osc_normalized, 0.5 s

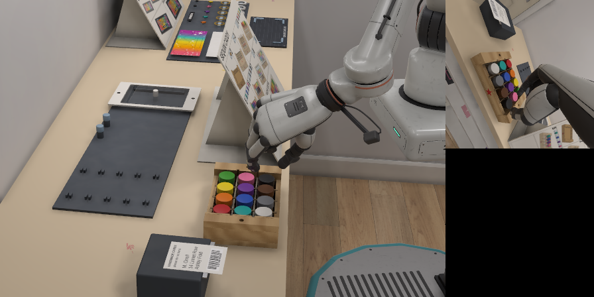R 514 260 96, 12 -45 -89, 98 17 4, 22, tips 21 36 176, 23 97 178, 8 62 106, -14 57 94, -30 56 84. Base. Camera 801 1549 859, -13 -86 -49, -99 13 2

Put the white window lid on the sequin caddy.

[0.000, 0.000, 0.103, 0.000, 0.000, 0.000, 0.67, 0.000, 0.000, 0.000, 0.000, 0.000, 0.000, 0.000, 0.000, 0.000, 0.000, 0.000, 0.000, 0.000, 0.000, 0.000, 0.000, 0.000, 0.000]
